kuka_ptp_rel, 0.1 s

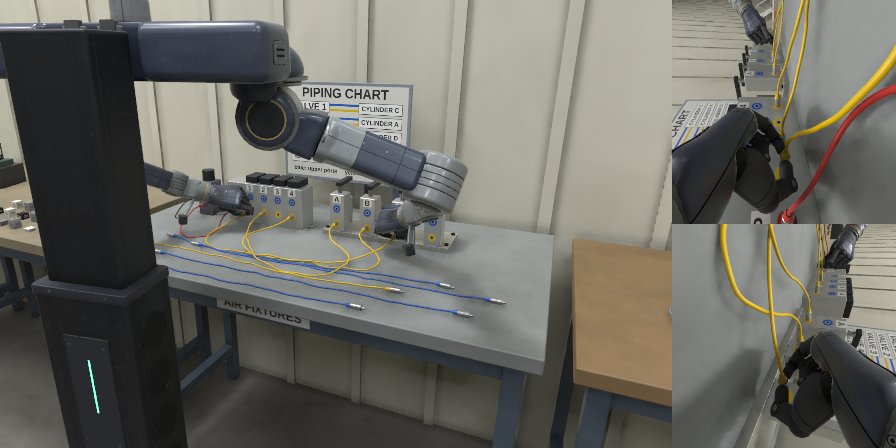R joints 76 67 -110 70 -34 31 28, 566 -370 887, 76 -11 -64, 14 99 0, 2, tips 18 34 107, 18 57 108, 7 45 63, -11 43 56, -22 42 51. L joints 37 64 -105 50 -13 37 19, 651 105 887, 72 -29 -62, 20 96 -21, 2, tips 18 -34 106, 19 -57 108, 6 -45 63, -10 -43 56, -22 -42 51. Torso joints 647. Base. Camera -701 -522 1366, 92 23 -33, 24 -97 0

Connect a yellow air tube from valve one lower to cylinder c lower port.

R: PTP_REL {A1 -0.22, A2 -0.02, A3 0.11, A4 -0.28, A5 0.06, A6 0.09, A7 -0.01}
R: GRIP(0.0)
L: PTP_REL {A1 -0.24, A2 0.01, A3 0.10, A4 -0.38, A5 0.05, A6 0.17, A7 0.00}
L: GRIP(0.0)
